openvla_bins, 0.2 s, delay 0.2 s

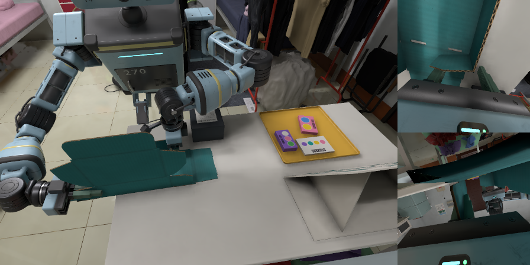R -297 173 594, 97 3 25, -15 -75 65, 3. L -79 59 724, 2 68 73, -14 -72 68, 69. Base. Camera 586, -3 -69 -72

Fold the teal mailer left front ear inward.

128 128 128 128 128 128 0 111 124 125 126 129 129 36 128 128 128
